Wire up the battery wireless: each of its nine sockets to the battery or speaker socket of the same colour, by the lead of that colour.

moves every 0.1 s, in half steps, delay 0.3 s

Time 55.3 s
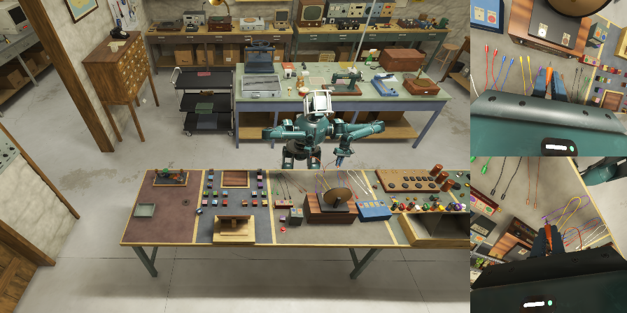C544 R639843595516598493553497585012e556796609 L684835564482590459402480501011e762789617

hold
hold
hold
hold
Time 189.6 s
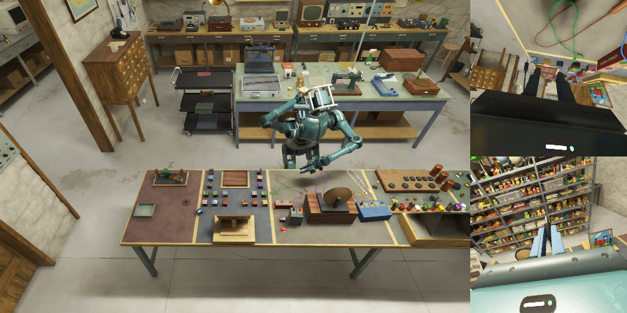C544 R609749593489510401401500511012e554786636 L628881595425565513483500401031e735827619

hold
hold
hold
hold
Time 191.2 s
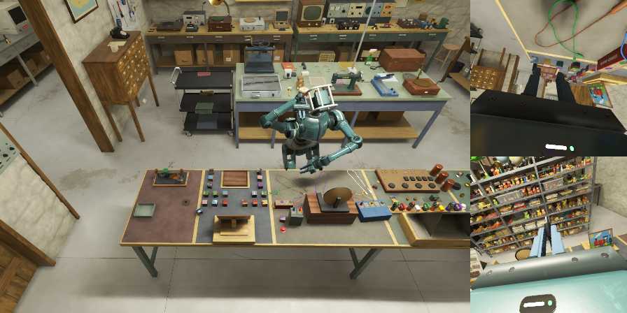C544 R609749593489510401401500511012e555786636 L628881594425565513483500401031e735827619

hold
hold
hold
hold
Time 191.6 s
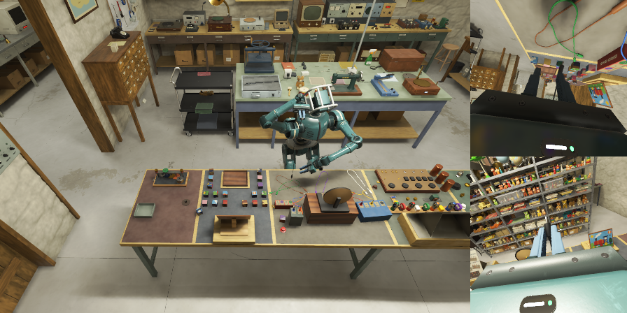C544 R609749593489510401401500511012e555786636 L628881595425565513483500401031e735827619

hold
hold
hold
hold
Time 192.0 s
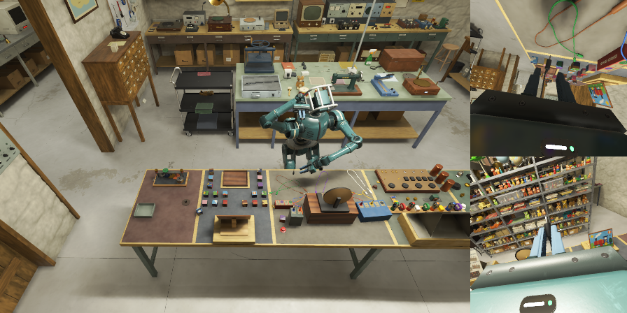C544 R609749593489510401401500511012e555786636 L628881595425565513483500401031e735827619

hold
hold
hold
hold
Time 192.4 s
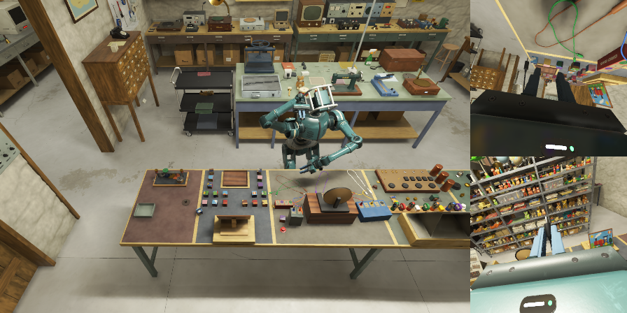C544 R609749593489510401401500511012e555786636 L628881595425565513483500401031e735827619

hold
hold
hold
hold
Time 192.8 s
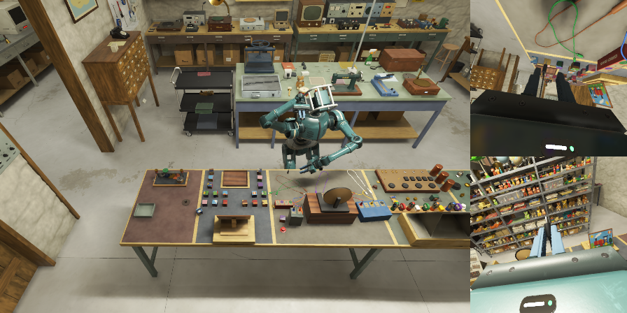C544 R609749593489510401401500511012e555786636 L628881594425565513483500401031e735827619

hold
hold
hold
hold
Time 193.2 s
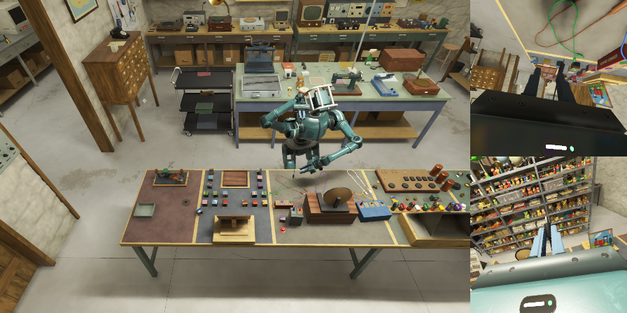C544 R609749593489510401401500511012e555786636 L628881594425565513483500401031e735827619

hold
hold
hold
hold
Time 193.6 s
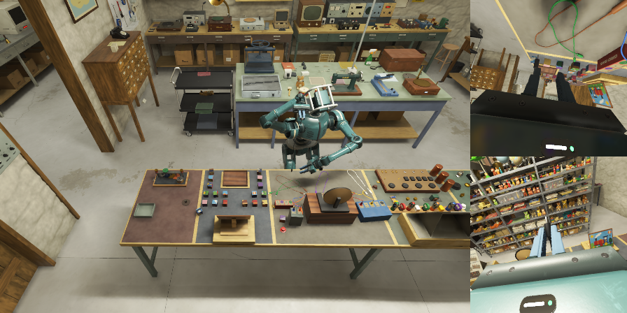C544 R609749593489510401401500511012e555786636 L628881594425565513483500401031e735827619

hold
hold
hold
hold
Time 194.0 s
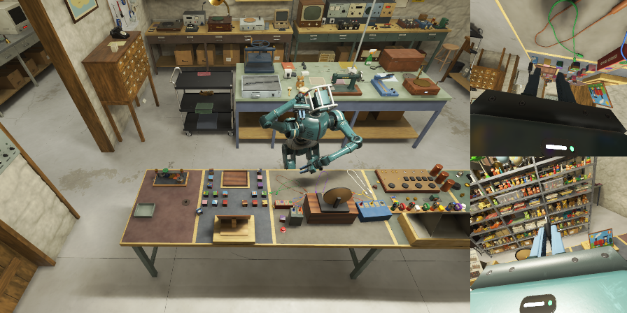C544 R609749593489510401401500511012e555786636 L628881594425565513483500401031e735827619

hold
hold
hold
hold
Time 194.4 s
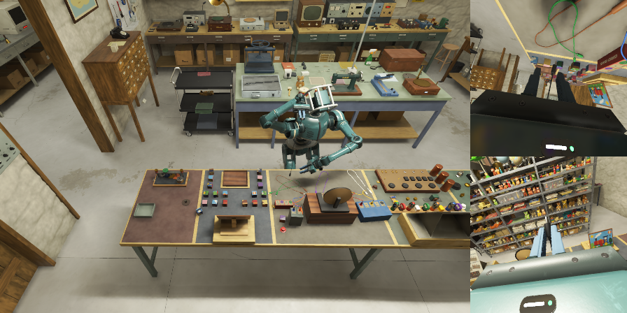C544 R609749593489510401401500511012e555786636 L628881594425565513483500401031e735827619

hold
hold
hold
hold
